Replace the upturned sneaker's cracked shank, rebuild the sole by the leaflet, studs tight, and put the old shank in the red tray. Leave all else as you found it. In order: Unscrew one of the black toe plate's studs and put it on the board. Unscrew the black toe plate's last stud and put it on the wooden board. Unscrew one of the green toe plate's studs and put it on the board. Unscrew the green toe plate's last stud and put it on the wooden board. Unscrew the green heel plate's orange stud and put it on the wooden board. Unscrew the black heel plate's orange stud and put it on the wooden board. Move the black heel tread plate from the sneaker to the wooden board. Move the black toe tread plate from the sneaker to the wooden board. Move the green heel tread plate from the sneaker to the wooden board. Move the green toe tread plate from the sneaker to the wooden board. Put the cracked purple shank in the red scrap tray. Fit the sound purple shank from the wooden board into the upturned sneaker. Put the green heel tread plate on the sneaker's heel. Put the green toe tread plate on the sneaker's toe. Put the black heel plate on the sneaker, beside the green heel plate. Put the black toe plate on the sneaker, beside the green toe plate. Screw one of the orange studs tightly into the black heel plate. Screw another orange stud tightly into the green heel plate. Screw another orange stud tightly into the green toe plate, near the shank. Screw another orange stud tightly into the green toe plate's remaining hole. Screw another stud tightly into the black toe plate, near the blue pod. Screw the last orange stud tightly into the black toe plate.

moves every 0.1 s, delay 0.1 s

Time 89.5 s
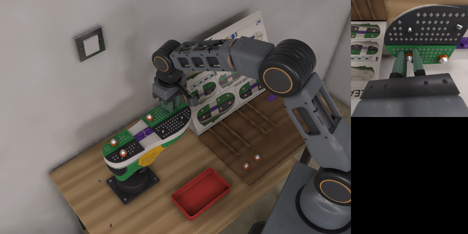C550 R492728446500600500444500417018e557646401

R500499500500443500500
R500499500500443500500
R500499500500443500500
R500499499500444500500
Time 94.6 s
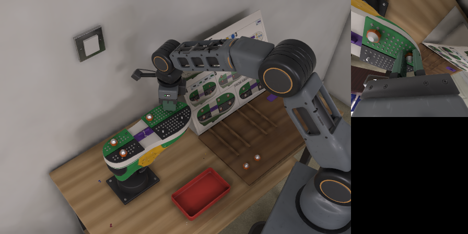C550 R492728446500600500510500599018e557646401

R500500500500476500500
R500500500501454500500
R500500500501445500500
R500500500500444500500
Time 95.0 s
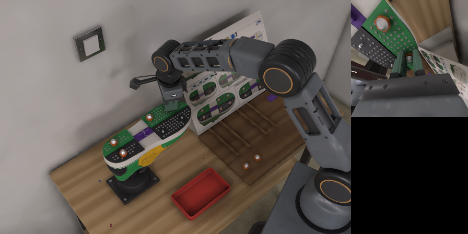C550 R492728446500600500464500593018e557646401

R500500500500443500500
R500500500500443500500
R500500500500444500500
R500500500500443500500
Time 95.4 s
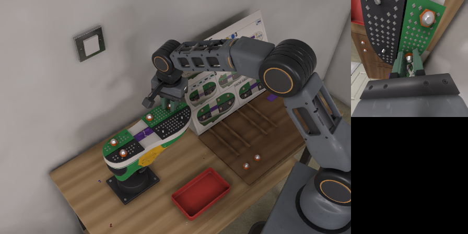C550 R492728446500600500405500532018e557646401

R500500500500443500500
R500500500500443500500
R500500500500444500500
R499500500500444500500
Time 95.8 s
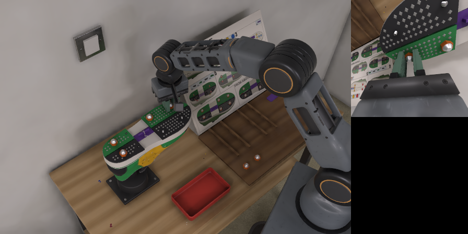C550 R493728446500600500414500448018e557646401

R499500500500443500500
R499500500500443501500
R499500500500443501500
R499500500501443500500
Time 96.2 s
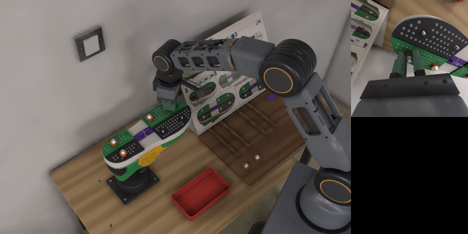C550 R493728446500600499485499401018e557646401

R499500500501444500500
R499500500500444500500
R499500499500443500500
R499500499500443501500
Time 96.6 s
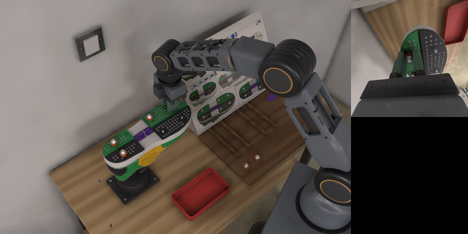C550 R493728446501600500566499425018e557646401

R500500499500444500500
R500500499500443500500
R500500499500443500500
R500500499500448500510
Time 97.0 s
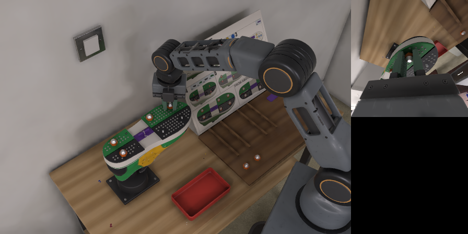C550 R492728446501600500600499502018e557646401

R500500499500468500509
R500500499500489500500
hold
R500500500500504500500
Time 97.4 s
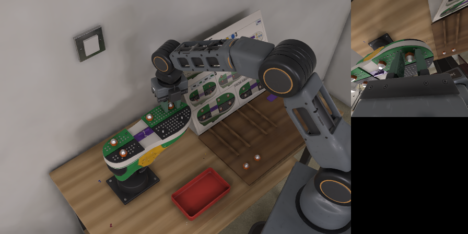C550 R492728446500600500591500541027e557646400

R500500500500524500500
R500500500500546500500
R500500500500555500500
R500500500500557500500
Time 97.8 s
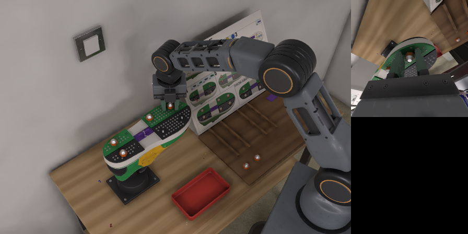C550 R492728446500600500600500495027e557646400

R500500500500557500500
R500500500500557500500
R500500500500556500500
R500500500500557501500
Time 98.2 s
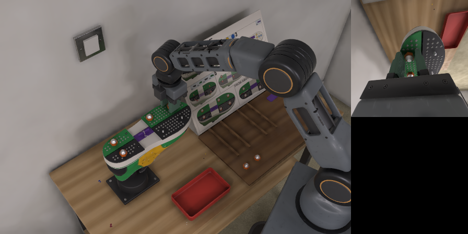C550 R492728446500600500560500420027e557646400

R500500500500557501500
R500500500499557500500
R500500500499556500500
R500500501500556500500
